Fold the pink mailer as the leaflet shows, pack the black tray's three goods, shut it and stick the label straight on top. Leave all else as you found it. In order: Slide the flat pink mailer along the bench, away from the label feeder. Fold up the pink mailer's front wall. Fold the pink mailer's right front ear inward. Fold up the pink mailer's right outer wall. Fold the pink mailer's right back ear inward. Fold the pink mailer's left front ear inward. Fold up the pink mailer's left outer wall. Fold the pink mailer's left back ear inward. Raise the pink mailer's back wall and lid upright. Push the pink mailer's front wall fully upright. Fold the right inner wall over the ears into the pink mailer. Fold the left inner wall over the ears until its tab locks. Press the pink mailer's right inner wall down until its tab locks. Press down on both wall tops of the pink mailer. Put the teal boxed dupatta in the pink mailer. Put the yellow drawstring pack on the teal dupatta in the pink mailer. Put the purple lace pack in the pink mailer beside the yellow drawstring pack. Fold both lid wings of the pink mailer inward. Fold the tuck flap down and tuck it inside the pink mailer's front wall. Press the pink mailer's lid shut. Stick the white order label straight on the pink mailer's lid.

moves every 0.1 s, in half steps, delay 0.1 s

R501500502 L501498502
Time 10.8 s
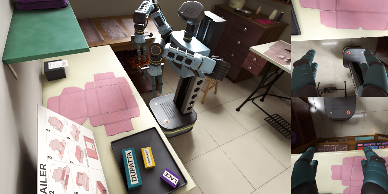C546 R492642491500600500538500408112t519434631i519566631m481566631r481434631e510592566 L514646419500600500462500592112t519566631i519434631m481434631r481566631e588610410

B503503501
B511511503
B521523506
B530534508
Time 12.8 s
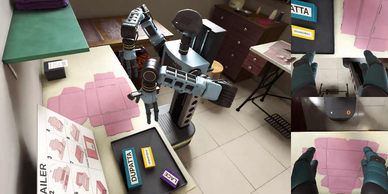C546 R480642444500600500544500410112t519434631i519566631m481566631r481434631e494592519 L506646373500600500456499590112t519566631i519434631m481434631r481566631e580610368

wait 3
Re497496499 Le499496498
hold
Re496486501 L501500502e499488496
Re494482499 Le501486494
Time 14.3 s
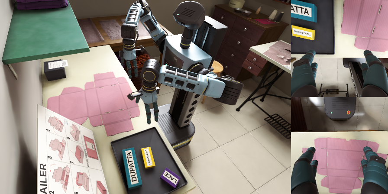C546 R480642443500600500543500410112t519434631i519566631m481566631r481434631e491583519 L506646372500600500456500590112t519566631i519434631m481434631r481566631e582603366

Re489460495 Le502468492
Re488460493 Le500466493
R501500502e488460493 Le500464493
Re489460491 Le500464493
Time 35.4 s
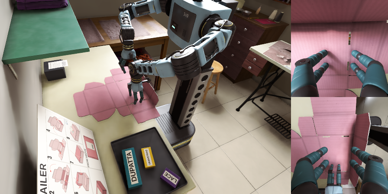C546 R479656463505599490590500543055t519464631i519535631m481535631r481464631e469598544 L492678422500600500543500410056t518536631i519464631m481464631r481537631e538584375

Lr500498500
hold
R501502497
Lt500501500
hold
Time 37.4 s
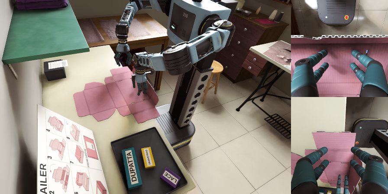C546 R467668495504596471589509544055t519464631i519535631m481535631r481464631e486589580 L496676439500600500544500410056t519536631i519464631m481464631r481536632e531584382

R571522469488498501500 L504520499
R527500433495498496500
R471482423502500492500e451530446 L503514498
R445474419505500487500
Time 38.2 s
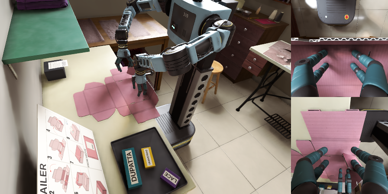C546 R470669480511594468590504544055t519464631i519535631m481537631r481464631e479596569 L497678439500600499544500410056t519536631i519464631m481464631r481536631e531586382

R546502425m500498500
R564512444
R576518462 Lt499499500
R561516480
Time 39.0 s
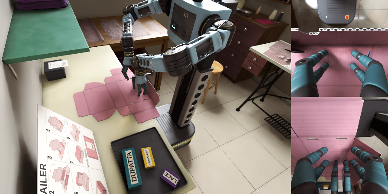C546 R484671464515594469590500544055t519464631i519535631m481535631r481464631e475603556 L497678439500600500544500410056t518536631i519464631m481464631r481536631e531586382

R500498500
R486474505m500502500
R468444510
R452418516
R450412520
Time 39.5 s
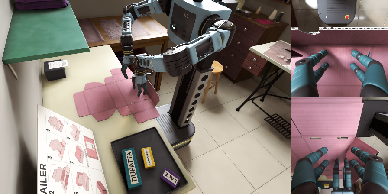C546 R481667465515594469590500544055t519464631i519535631m481535631r481464631e474602557 L497678439500600500544500410056t518536631i519464631m481464631r481536631e531586382

R457434539 Lt500500501
R470466562
R479496582 Lr500499501
R487512591m500499500
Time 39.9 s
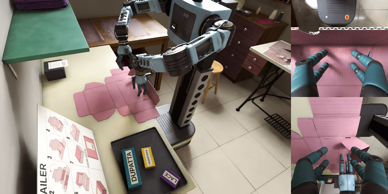C546 R474655471515594469590500544055t519464631i519535631m481536631r481464631e475595564 L497678439500600500544500410056t518536631i519464631m481464631r481536631e531586382

R494528587501500502500 Lt501500500
R504544580502502506500
R516564569498502518500
R528576558495504532500 Lm500498500
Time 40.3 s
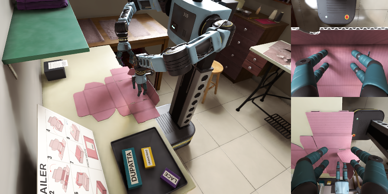C546 R472659486514594469590501544055t519464631i519535631m481536631r481464631e482591576 L497678439500600500544500410056t519536631i519464631m481464631r481536631e531586382

R544576550493504543500
R559568544493504546500
R575552538491504547500
R583540536491504547500 Li500500499
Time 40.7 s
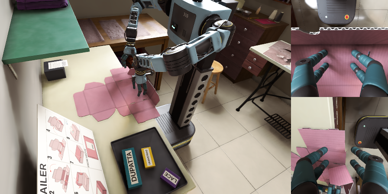C546 R478673496492594466588522541055t519464631i519535631m481536631r481464631e490590584 L497678439500600500544500410056t519536631i519464631m481464631r481536631e531586382

R577542527490504548500
R565556516490504548500
R541576503488504550500e511584473
R519588492489504551500 Lt499500500i500500501
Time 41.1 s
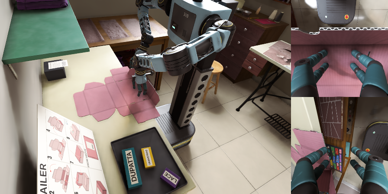C546 R490681502467586462580548537055t519464631i519535631m481536631r481464631e496594587 L497678439500600499544499410056t519536631i519464630m481464631r481536631e531586382

R492576481487504548500
R471552476483502546500
R455530473482500544500 Lm500498501
R449520472481500542500
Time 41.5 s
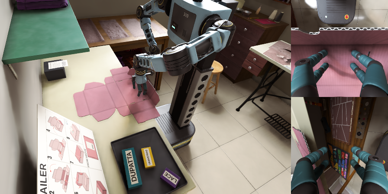C546 R490694500443570456564571531055t519464631i519535631m481536631r481464631e497610580 L497678439500600499544500410056t518536631i519464631m481464631r481536631e531586382

R458498478485500532500 Lr500499500
R473470485
R486442490 Lt500501500
R495424489
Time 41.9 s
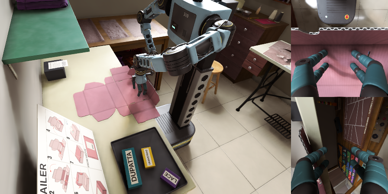C546 R483694496431553450548585523055t519464631i519535631m481536631r481465631e499615576 L497678439500600500544500410056t518536631i519464631m481464631r481536631e531586382

R504418481r500497500
R512420468r500495500
R518432456r500494500 Lt501501501
R524448447r500493500
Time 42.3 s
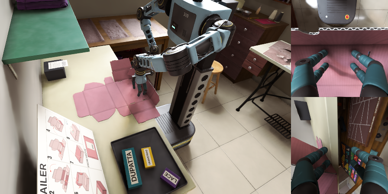C546 R483682493431553451548585524055t519464631i519535631m481536631r481468631e498610579 L496678439500600500544500410056t518536631i519464631m481464631r481536631e531586382

R528466445
R526480446e495536465 Li500499500
R521488459r500496500
hold
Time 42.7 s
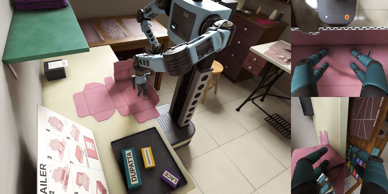C546 R487674484431553451548585523055t519464631i519535631m481536631r481464631e497615575 L496678439500600500544500410056t519536631i519464631m481464631r481536631e531586382

hold
R502500499
R490506521 Lt500501500
R477516547
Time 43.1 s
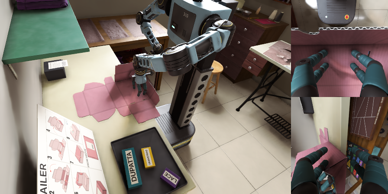C546 R488674482431553451548585523055t519464631i519535631m481536631r481463631e497617573 L496678439500600500544500410056t519536631i519464631m481464631r481536631e531586382

R469534565r500499500
R469550565
R478546546r500501500
R488526525r500502500 Lr500499501
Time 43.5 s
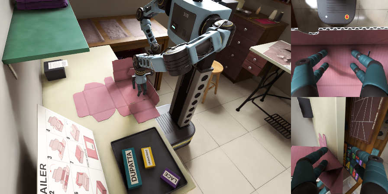C546 R484679491431552450548585523055t519464631i519535631m481536631r481461631e497611579 L496678439500600500544500410056t519536631i519464631m481464631r481536631e531586382

Rr500503500
R501502502
hold
hold
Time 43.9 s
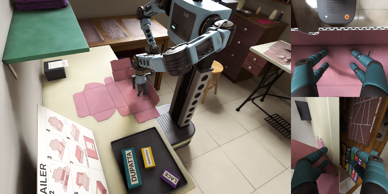C546 R482682494431552450548585523055t519464631i519535631m481536631r481463631e497610580 L496678439500600500544500410056t519536631i519464631m481464631r481536631e531586382

hold
R501490519500508471500 Lt500502501
R497482538498518443500
R492472552497526422500
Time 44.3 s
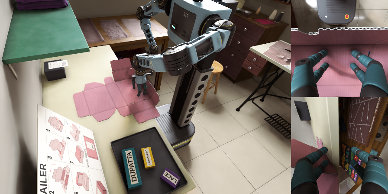C546 R482682495432555451551583523055t519464631i519535631m481536631r481463631e497609580 L496678439500600500544500410056t519536631i519464631m481464631r481536631e531586382

R488468550497528417500 Lt500502500
R479462541497528417500
R471458532497526417500 Li500499501
R463456523496526420500
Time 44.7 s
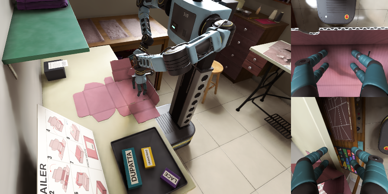C546 R481678504458581459586551511055t519464631i519535631m481536631r481464631e497590588 L496678439500600499544500410056t519536631i519464631m481464631r481536631e531586382

R459454518495526421500 Lr500499500
R456454518495528421500 Lm500497500
R456454518493528420500
R453458506495536429500
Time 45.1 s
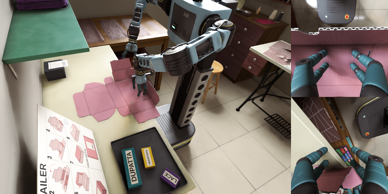C546 R475672509493592462600506495055t519464631i519536631m481536631r481464631e498580591 L496678439500600500544500410057t519536631i519464631m481464631r481536631e531586382

R450466491498550441500
R446474479504560453500
R447480476511566459500
R445484477512566460500
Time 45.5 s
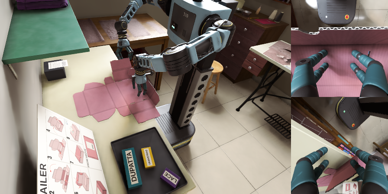C546 R467665509517589459590469469055t519464631i519536631m481536631r481464631e494582589 L496678439500600500544500410057t519537631i519464631m481463631r481536631e531586382

R445484477512566460500 Lt500501500
R445484477511566463500 Li500499500
R445484477511566463500 Lm500499500
R435490465502542467500e459530455
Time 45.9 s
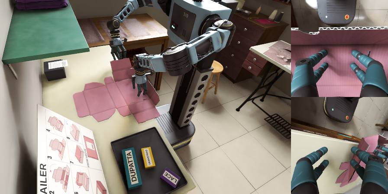C546 R457663505522588457561454436055t519464631i519536631m481536631r481464631e489586584 L496678439500600500544500410057t519537631i519464631m481463631r481536631e531586382

R417496446491510472500e441544424
R401502430478482479500e425558387 L506514498498500504500
R396504419472470480500e421560353 L506514498495500511500
R416514410473472485500 L507514500491500518500t500500501m500500501
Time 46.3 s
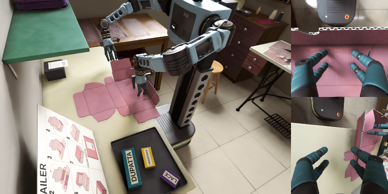C546 R444661497532582452542442430055t519464631i519536631m481536631r481464631e480593573 L496678439499600499544500410057t519537631i519464631m481463631r481536631e531586382

R443526396478478489500 L507514500489500522500
R485542389487486495500 L509514499489500522500i500500501
R520554387 L506514498490500521500
R538550404 L506514498494500516500m500501501
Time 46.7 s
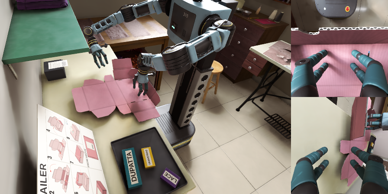C546 R432665480546570446545429446055t519464631i519536631m481536631r481464631e471602545 L497678439487599493544500410057t519536631i519464631m481463631r481536631e531585383

R540534427 Lt500500499
R531516450
R523506463 L501512497500500500500m500502500
R518502466
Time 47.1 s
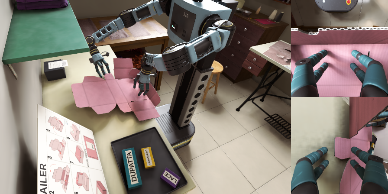C546 R439672466547570446546429447055t519464631i519536631m481536631r481464631e471606537 L497678439480597491544500410057t519536631i519464631m481463632r481536631e531585383

R516500467501500502500 Lt500500501
R514490464508500509500 L501512497501500497500m500502500
R509478460522500519500e485470496 L501512497503500493500
R508468458530506526500 L499512496505500487500i500500499
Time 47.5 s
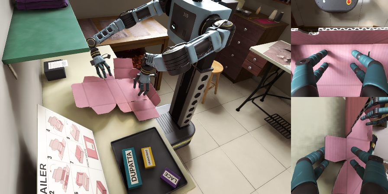C546 R441672460546572447547430446055t519464631i519536631m481536631r481464631e472607536 L497678439480598491544500410056t519536631i519464631m481463631r481536631e531585383

R511462456530514523500 L498512494510500479500m500502500
R516462455522522519500 L498512494512500472500
R518466452515528511500 L497512495514500471500m500503500e502504499
R521476446510530508500 L499512496511500478500e498504504
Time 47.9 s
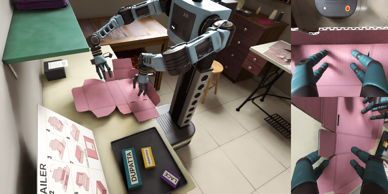C546 R442666454532585458551447432056t519463631i519536631m481536631r481464631e468600536 L497678439490599495544500410056t519536631i519464631m481463631r481536631e531585382

R525488441508528504500
R527502438507524503500 Li500500501
R529520436504520502500t500502499
R525536441504518502500 Lm500504501
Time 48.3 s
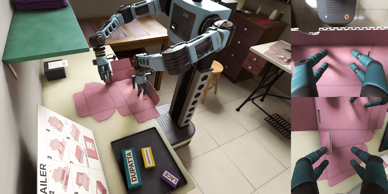C546 R446664444522588459541453422057t519463631i519536631m481536631r481464631e468598533 L496678439500600499544499410056t519536631i519464631m481463631r481536631e531585383

R522550451504516502500
R516542467504512502500t500502500
R509526482 Lm500504500
R503508493501504502500
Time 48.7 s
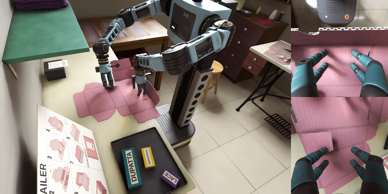C546 R450671435517590459533456417055t519464630i519536631m481536631r481464631e469601526 L496678439500600500544500410056t519536631i519464631m481463631r481536631e531585383

Lm500505500
hold
Rt500499501 L503512498
R496482512 L503492498t500499500
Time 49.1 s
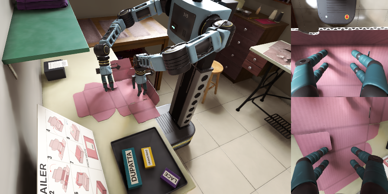C546 R450672435516590459532456416054t519466631i519536631m481536631r481464631e469602525 L496678439500600500544500410056t519536631i519464631m481463631r481536631e531585383

R488460528e489476530 L503466498
R494434531512492507500t500499500e482456520 L505454489501518502500
R511422524528482512500t500499500e481442486 L506460477503542505500t500501500m500499500
R545440520537480516500e486446476 L508478466503562508500m500497500r500501500
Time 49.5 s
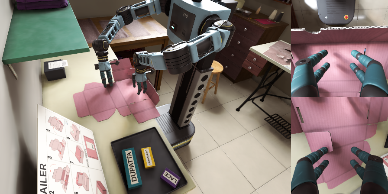C546 R448665438515592463535460415055t519464631i519536631m481536631r481464631e468598529 L497673438499600500539500408056t519535631i519464631m481467631r481535631e532582381

R574472522535486515500 L508488458503570508500
R595502529528494512500 L507490457503574508500
R601516535524498510500 L507490457503574508500
R605520537521500510500 L506490459501574509500
